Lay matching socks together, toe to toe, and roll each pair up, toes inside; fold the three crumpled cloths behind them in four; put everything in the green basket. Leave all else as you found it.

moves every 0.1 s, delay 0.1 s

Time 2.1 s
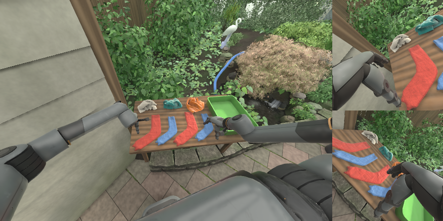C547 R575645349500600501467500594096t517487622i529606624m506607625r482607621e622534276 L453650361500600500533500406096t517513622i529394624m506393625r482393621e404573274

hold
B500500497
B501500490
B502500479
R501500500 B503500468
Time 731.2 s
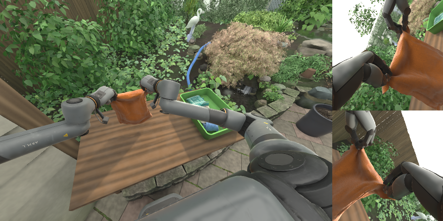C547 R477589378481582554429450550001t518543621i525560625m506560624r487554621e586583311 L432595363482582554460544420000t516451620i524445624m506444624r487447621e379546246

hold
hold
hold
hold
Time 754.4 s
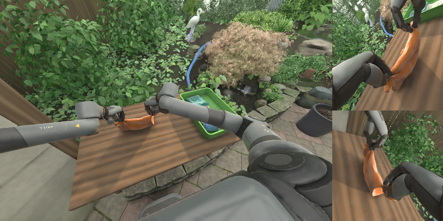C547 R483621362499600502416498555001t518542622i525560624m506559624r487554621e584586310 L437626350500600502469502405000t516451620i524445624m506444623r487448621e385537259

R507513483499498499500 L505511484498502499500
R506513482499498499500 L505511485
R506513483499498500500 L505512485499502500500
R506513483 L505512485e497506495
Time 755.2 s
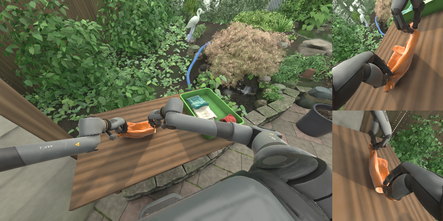C547 R488632347500600499414500551001t518542622i525560624m506559624r487554621e592589301 L441636337501600500465500406000t516451620i524445624m506445623r487448621e382544254

R506513482 L505512484
R506513483 L505512485
R506513484 L505511485
R505513484 L505510486
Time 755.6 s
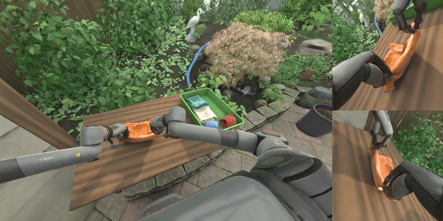C547 R491638339500600499414500551001t518542622i525560624m506559624r487554621e596592296 L444641330501600500465500406000t516451620i524445624m506445623r487448621e381549250

R505512485 L504510487
R504509488 L503508490
R503507491 L503506492
R502504495 L502503495
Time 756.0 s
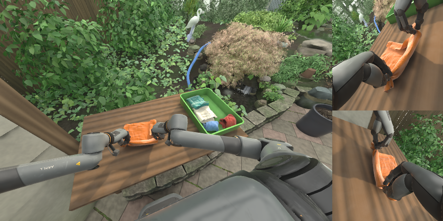C547 R493643333500600499414500551001t518542622i525560624m506559624r487554621e598593291 L445645325501600500465500406000t516451620i524445624m506445623r487448621e380553248

hold
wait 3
L500500500
R500500499501500500500 L500501500
R501502497503500501500 L501502497502500501500
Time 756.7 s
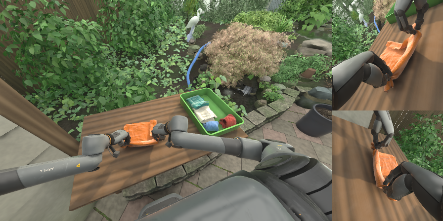C547 R493644333500600500414500551001t518542622i525560624m506559624r487554621e599594290 L446646324501600500465500406000t516451620i524445624m506445623r487448621e380554247

R502505494505501502500 L502504494505500502500
R503507491507501502500 L502505491508499502500
R504507489508501503500 L503506490509499503500
R504508489509501504500 L503508489509499504500
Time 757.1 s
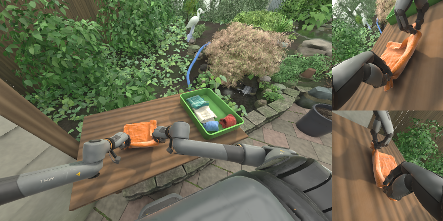C547 R494646330497600508415494552001t518542622i525560624m506559624r487554621e600595285 L446647322498600508466507406000t516451620i524445624m506445623r487448621e379558243

R504509489510501504500 L504509489510499503500
R504509489510502504500 L504509489510498503500
R504509489510502504500 L503508488510498503500e502518486
R504509490510502504500 L503508488510499503500
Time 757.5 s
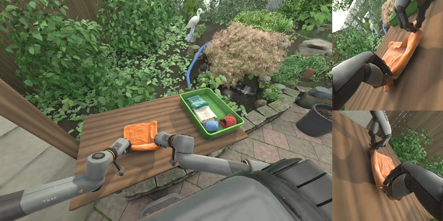C547 R496649326492597522417481552001t518542621i525560624m506559624r487554621e603599272 L448651317493597522467519407000t516451620i524445624m506445623r487448621e380567236

R504509490510502504500 L503508489510499503500
R504509490510502505500 L503508489511498503500
R504509491510502505500 L503509488511497502500
R504508491510502504500e488506454 L503509488510497502500i499513495
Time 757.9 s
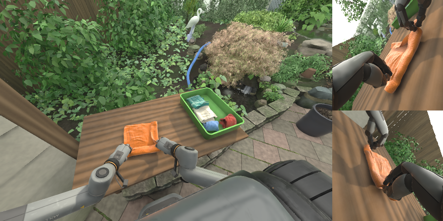C547 R497653322486592537420468550001t518542621i525560624m506559624r487554621e602603254 L449654313488592537468532411000t516450619i524445624m506445623r487448621e381574229

R504508491509503504500e483505452 L503508490509498502500t501506505i500503501m500502502r500505500
R503507493508502504500e478505452 L503507491508498502500t501507504r500501500
R502506495506502503500e477503459 L502505493506498502500i500505500m500503501
R502503497e485501476 L501502496t501497499i499507498m500503499
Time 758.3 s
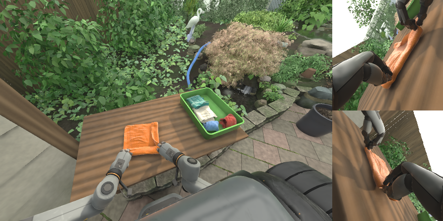C547 R499656319483586548423457548001t518543621i525560625m506559624r487554621e595605234 L450656309483586548471543414000t516454623i524444626m506446625r487450621e383581225

R501501499e494500491 L500501499501500500500t501499500i500505498m500501499
Re499500499
Lt501500500
Li500503499m500501499
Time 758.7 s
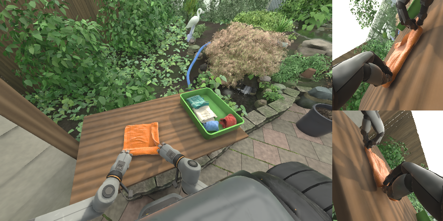C547 R499656318483585550424456548001t518543621i525560625m506559624r487554621e591606227 L450657308483585550471544415000t516455623i524446625m506447625r487449621e384582224

hold
Lt500499499
hold
hold
R500498501497497498500 L500496499499500499500t501500500
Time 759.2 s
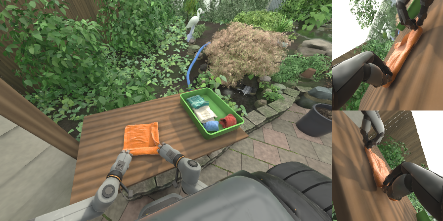C547 R499656318483585550424456548001t518543621i525560625m506559624r487554621e591606228 L450657309483585550471544415000t516455622i524445625m506447625r487449621e384582224

R500497502494493496500 L500492499497500499500t500502500i500501499m500500499r500498500
R502497504492490493500 L500490500495499499500t500509501i500496500m500495500r499493500
R503497505491489492500 L501488500495499498500t500508501i500497500m500498500r500496500
R503496505490488491500 L500487498495499497500t500512501i501492500m500493501r499492500
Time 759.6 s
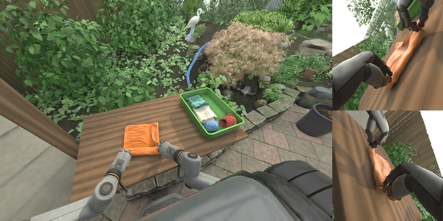C547 R499655319484590540416466543001t518542621i525560625m506559624r487554621e602602247 L450654308484588545472540413000t516460623i524444625m506445624r487445621e383580224

R502495504490489490500 L499486497494499497500t500505500i500497500m500498500r500497500
R503496503491490491500 L498487498494499498500t500508500i501493500m500493500r499492500
R503497503492491494500 L499489500494499498500t500502500i500498500m500497500r500497500
R503497502494494496500t501513495i499489496m500494498r500501500 L499491500494498497500t501507500i501493500m500492500r499493500
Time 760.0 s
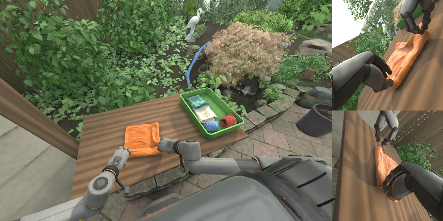C547 R501654321491596526407483532001t519542621i525560624m506559624r487554621e610590275 L450648307487592537475533409014t516469623i525438625m506439624r486438621e381575223

R504497501496496497500t499500500i500496499m500499500r500505500 L499492500495498497500t501501500i500499499m500497500r500498500
R505498500496496498500t498491502i500501500m500502500r499508500 L498492501496498498500t501507500i501494500m500493500r499493500
R504498499496496498500t498490502m500502500r499506500 L498493501495498498500t500502500i500498500m500498500r500498500
R505498499497497498500t498486502i501506500m500506500r499507500 L497493501495498497500t500507500i501493500m500493500r499493500
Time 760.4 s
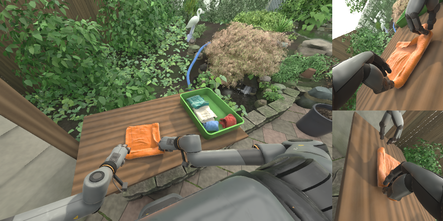C547 R502653321493598519404489527005t518538623i525560624m506560624r486560621e611582284 L449645307490595530479527406024t517473623i525433625m506433625r486433621e379572224

R506499499498498498500t499494500i500503500m500502500r500502500 L497493502495498497500t500502500i500498500m500498500r500498500
R505499499497498499500t500493500i501507500m500506500r499506500 L496494502495497498500t500507500i501493500m500493500r499493500
R504498499497497499500t500499500i500501500m500502500r500502500 L497495502496497498500t500502500i500498500m500498500r500498500
R504499499498497499500t500494500i501506500m500507500r499507500 L497496502496497498500t500507500i501494500m500494500r499494500
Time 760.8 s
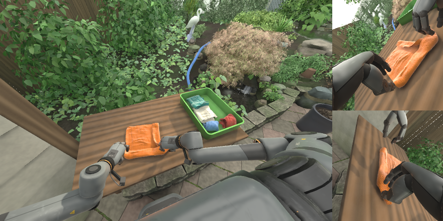C547 R504652320495599514403492523021t516528623i525566624m506565624r486565621e612577288 L448642308492597522483521404035t517478623i526428625m506427625r485427621e378568225

R503499499498498499500t500498500i500502500m500502500r500503500 L497496502495497498500t500502500i500498500m500498500r500499500
R502498499498497499500t500493500i501507500m500507500r499507500 L497497503495497498500t500507500i501494500m500494500r499494500
R502497500497497499500t500498500i500502500m500502500r500502500 L498498503495496498500t500502500i500498500m500498500r500498500e499494508
R501496500497497499500t500493500i501507500m500507500r499506500 L499499504495496498500t500507500i501494500m500494500r499493500
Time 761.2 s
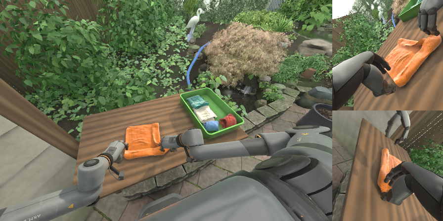C547 R506652320496599511402494519031t516523624i526571625m506571624r485571621e612573291 L447641309495599515488514402045t517484623i526423625m506423625r485423621e378566227

R499493502497496499500t500498500i500501500m500501500r500501500 L499500504495496498500t500502500i500498500m500498500r500498500
R498489504497495499500t500493500i501506500m500506500r499506500 L498500504495496498500t500507500i501494500m500494500r499494500
R498485505497495499500t500498500i500501500m500501500r500502500 L498499505495496498500t500502500i500498500m500498500r500499500
R498484506497495499500t501493500i501507500m500507500r499507500 L498499506494496498500t500507500i501493500m500494500r499494500
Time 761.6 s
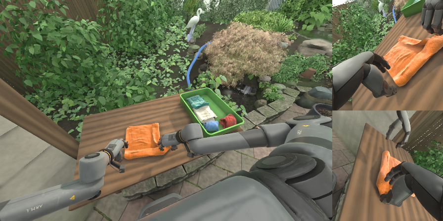C547 R505648321497600507401496513040t516518624i526575625m506575624r485575621e611567296 L446641310497600507495507400054t517489623i527418625m506418625r484418621e378564230

R497483507497495499500t501498500i500502500m500502500r500501500 L498500506494495499500t500501500i500498500m500498500r500498500
R496484509497495499500t500493500i501507500m500507500r499506500 L498500506495495499500t500506500i501494500m500493500r499493500
R496486510497496499500t500498500i500501500m500501500r500501500 L499500505495496499500t500502500i500499500m500498500r500498500
R496489510498496498500t500493500i501506500m500506500r499507500 L499499505495496499500t500507500i501494500m500493500r499493500
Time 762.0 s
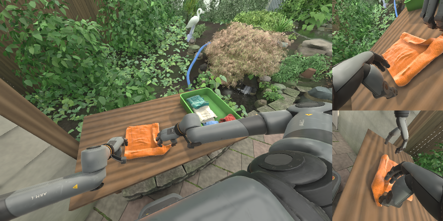C547 R504641324498600502400498506051t517513624i527580625m506581625r484580621e609559302 L445641312499600498502498400064t517493623i527413625m506413625r484413621e378564234

R495493510499495498500t500498500i500502500m500502500r500502500 L499499504496497499500t500502500i500498500m500499500r500499500
R492496512499495498500t500493500i501507500m500507500r499507500 L498500505496497499500t500505500i500495500m500495500r500495500
R491499514499496497500t500498500i500502500m500502500r500502500 L499501505496497500500t500502500i500498500m500498500r500498500
R488501518500496496500t500493500i501507500m500507500r499507500 L499501505496497500500t500504500i500496500m500496500r500496500
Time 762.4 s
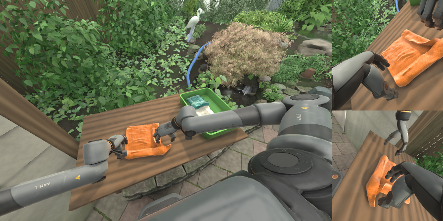C547 R501638329501600500400501499061t517508624i527585625m506586625r484586621e605556307 L445641314501600491507491401073t516498624i528409625m506408625r483408621e379563238

R485502522501496495500t500498500i500502500m500502500r500502500 L499501504496497500500
R482502524500495494500t500494500i501506500m500506500r499506500e474506521 L499502504497497500500t500503500m500498500r500498500
R481502525500495494500t500497500i500502500m500502500r500502500e472504521 L500502504497497499500i500498500m500498500r500498500
R480502526501496495500t500495500i500505500m500505500r500505500e470506519 L500502505497498499500
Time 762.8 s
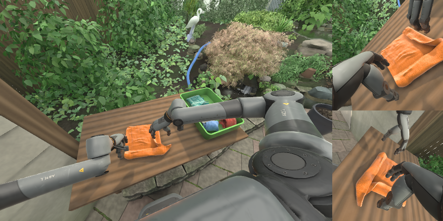C547 R495639338509600500401509492071t517503624i528590625m506590625r483591621e596559315 L445642316502599486511486402079t516501623i528406625m506405625r483405621e380564241

R481503526501496495500m500503500e470505517 L500502504497498500500t501502500i500498500m500498500r500498500
R482503525501496495500t500496500i500504500m500504500r500504500 L500502503497498500500
R484502523501497495500i500503500m500503500r500503500 L500502503497498500500i500499500m500498500r500498500
R486501518501498496500t500497500i500503500m500503500r500503500 L500502503498498500500t500501500i500499500
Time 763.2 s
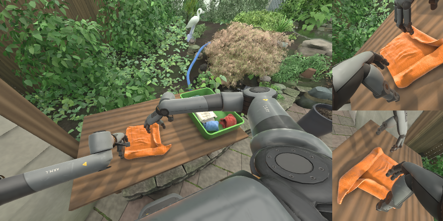C547 R487640350517599502402517486080t516498624i528595625m506595625r483595621e583561322 L445643317503598481514481403084t517503623i528404625m506404625r483403621e381564244

R489500514501498497500 L500501503499499500500
R494500507
Rm500501500 L501500500
R501500500501500500500
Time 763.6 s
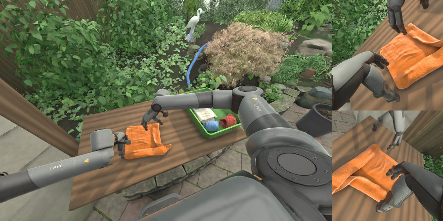C547 R483641355521598503403521484084t516496624i528597625m506597625r483597621e575562325 L445643318503598480515479403085t517504623i528403625m506402625r483402621e382564245

hold
hold
R499506499 L508504500
R498512498 L517508500e507508512
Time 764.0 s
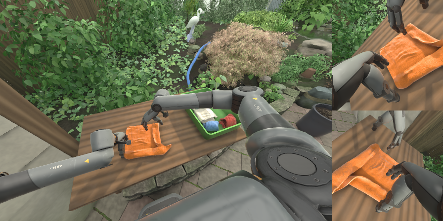C547 R483641355521598504403521484085t516496624i528597625m506597625r483597621e575562326 L445643318503598480516480403085t517504623i528403625m506402625r483402621e382565246

R498517497 L524511501
R498519498 L526512501
R498520498 L523513500
R498518498 L516513499
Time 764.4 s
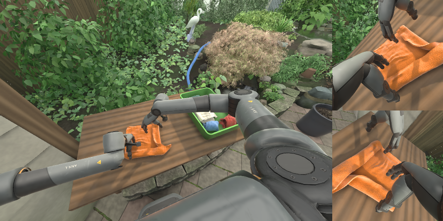C547 R482649354521598503403521484085t516496624i528597625m506597625r483597621e573566325 L455648318503598480515479403085t517504623i528403625m506402625r483402621e386570251

R499515499 L508512498
R500512499 L503511498
R500511499 L501511499
R500510500 L500510499
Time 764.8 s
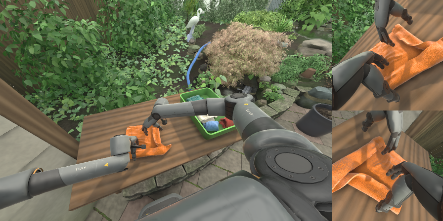C547 R482655353521598503403521484085t516496624i528597625m506597625r483597621e571569325 L459654318503598480515479403085t517504623i528403625m506402625r483402621e389575253

R500509500 L500509499
R500507500 L500509499
L500507499
L500504498
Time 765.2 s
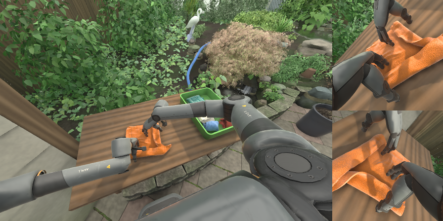C547 R482658353520598503403521484084t516496624i528597625m506597624r483597621e570571324 L459658318503598480515480403085t517504623i528403625m506402625r483402621e390577253

L500502497
R500502500 L501500495
L502500492
Rm500502500 L502500490e497498497
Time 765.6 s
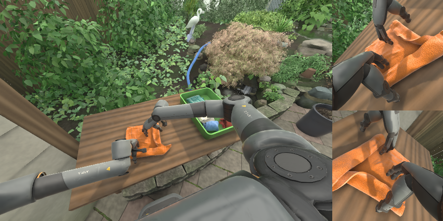C547 R482658353520598504403520484084t516496624i528597625m506597624r483597621e570571324 L459658316503598480515480403086t517504623i528403625m506402625r483402621e390578252

L501500489
L502500488
Ri500501500 L502501486
L502500486
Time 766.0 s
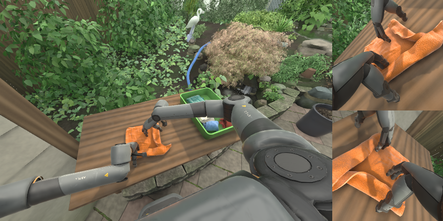C547 R482658353520598504403520484084t516496624i528597625m506597624r483597621e570571324 L460658311503598480515480403086t517504623i528403625m506402625r483402621e388578250

Rm500503501 L502500487
L502500487
L502500486
Ri500501499m500503500 L502500486
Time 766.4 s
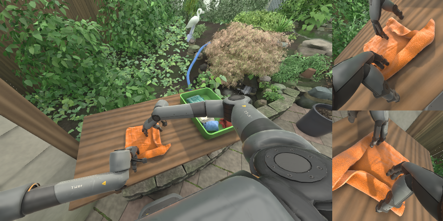C547 R482658354520598504403520484084t516496624i528597625m506597625r483597621e570571324 L461658305503598480515480403086t517504623i528403625m506402625r483402621e387578247

L503500485
L503500485501500500500e498500494
L503500486
Rm500503500 L502500487
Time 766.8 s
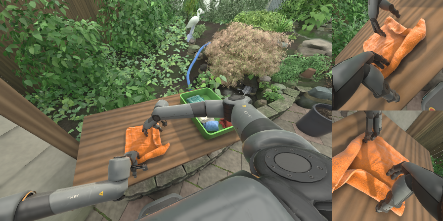C547 R482658354520598504403520484085t516496624i528598624m506597625r483597621e570572324 L462658298503598481515481403086t517504623i528403625m506402625r483402621e386579244

L502500486501500500500
Ri500500501 L502500486
Rm500504500 L502501487501500500500
Ri500499501 L502501487
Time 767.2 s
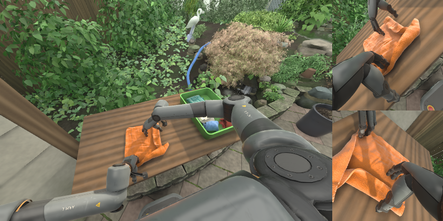C547 R482658354520598504403520484085t516496624i528598625m506597625r483597621e570572324 L463658292503598482515482403086t517504623i528403625m506402625r483402621e386580241

Ri500499500 L502502487501500500500
L502501488
L502501490501500500500
Rm500503500 L501501493e500500499
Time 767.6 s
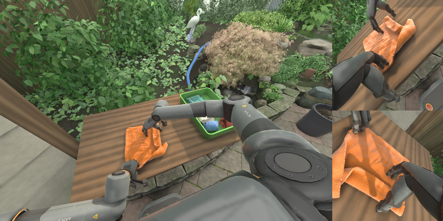C547 R482658354520598504403520484085t516496624i528597625m506598625r483597621e570572324 L464658287503599484516484403086t517504623i528403625m506402625r483402621e385581237

L500501496
hold
hold
hold
L500496500
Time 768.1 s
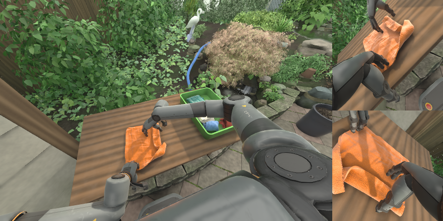C547 R482658354520598504403520484085t516496624i528597625m506598625r483597621e570571324 L464658285503599484516484402086t517504623i528403625m506402625r483402621e385581236

Rm500502500 L500491500
L500487500501500501500
L500485500
L500487501501500500500
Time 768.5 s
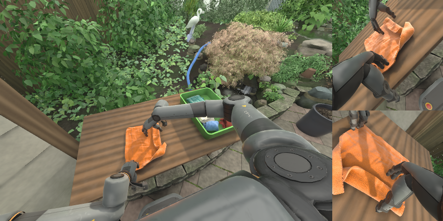C547 R482658354520598504403520484085t516496624i528597625m506598624r483597621e570571324 L464655285502599485516485402086t517504623i528403625m506402625r483402621e385580236

L499489501t500499500r500501500
L498492505501500500500i500501500m500501500
L495495511502499500500t500498500i500502500m500502500r500502500
L491497518503499501500t500495501e498493505
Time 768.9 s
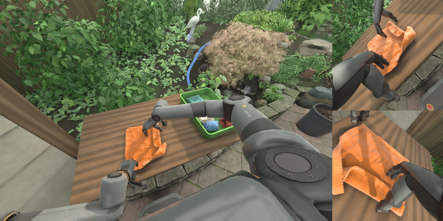C547 R482658354520598504403520484085t516496624i528597625m506598624r483597621e570571324 L464650286502599487516486402085t517504623i528403625m506402625r483403621e384578236

Ri500499500 L487497525503499501500t500498500e497490507
L485497531503498500500t500496501i500501500r500501500e498490507
L485497533503498500500t500492501i500504501m500502500r500502500e498492507
L486498531503499501500t500498500i500501500m500501500e499494508
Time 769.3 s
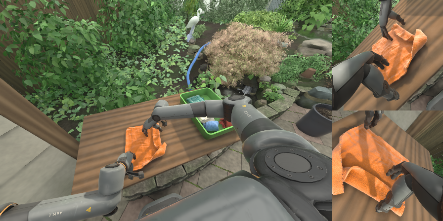C547 R482658354520598504403520484085t516496624i528597625m506598624r483597621e570572324 L459649296502600491518491402080t517500624i528405625m506404625r483404621e383575238

L487499529503499501500t500494500i500504500m500502500e500496507
L489500528503499500500t500503500i500498500m500501500e501497507
L491501526503499500500t500496500i500502500m500503500r500501500e502499508
L492503526503499501500t500505499i500499500m500501500e503501509
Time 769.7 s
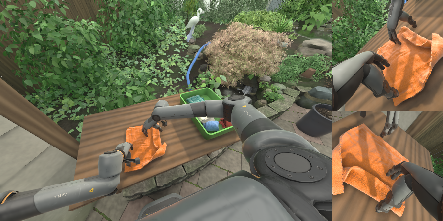C547 R482658354520598504403520484085t516496624i528597625m506598624r483597621e570572324 L453648309501600495520495402072t517495624i528408625m506406625r483406621e383573242

L492506526t500503499m500501500e504502509
Ri500501500 L492507526502500500500e504502509
Rm500501501 L492507524503499500500i500500499r500501500
L493508521
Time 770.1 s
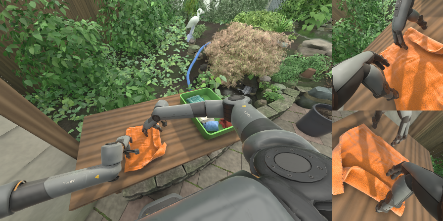C547 R482658354520598504403520484085t516496624i528597625m506598624r483597621e570572324 L450651321500600498520498402075t517499624i528407625m506407625r483407621e385573246

L494509518502500501500m500501500
L495508513
L497508508501500500500i500501500
Rm500502500 L498508504
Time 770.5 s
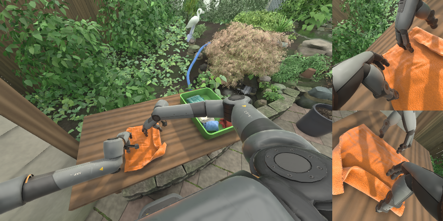C547 R482658354520598504403520484085t516496624i528597625m506597625r483597621e570571324 L447654329500600501521501402075t517499624i528408624m506408625r483407621e387575249

L500508501
L500508500
L500508500
L500508500
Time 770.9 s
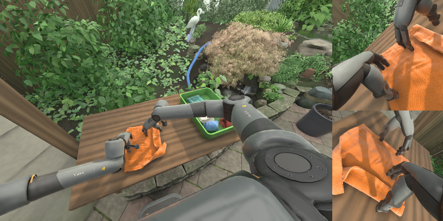C547 R482658354520598504403520484085t516496624i528597625m506598625r483597621e570571324 L447658330500600501521501402074t517499624i528408624m506408625r483407621e388577249

L500508500
L500507500
Rm500502500 L500505500e501500502
Ri500499500 L500503500
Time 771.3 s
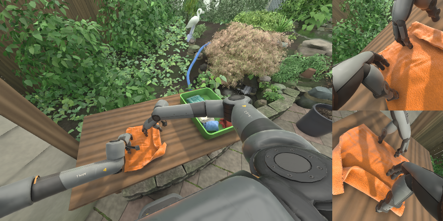C547 R482658354520598504403520484085t516496624i528597625m506598625r483597621e570571324 L447661330500600501521501402074t517499624i528408624m506408625r483407621e389579249

hold
Lt500499500
hold
Rm500501499
R501501500
R501499501
R501498502m500501500
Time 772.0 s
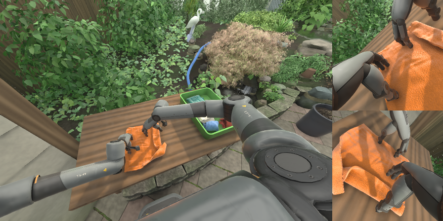C547 R482658354520598504403520484085t516496624i528597625m506598624r483597621e570571324 L447661330500600501521501402075t517499623i528408624m506408625r483407621e389579249

R501498503i500501500
R502498503m500499501
R503499503
R505500504
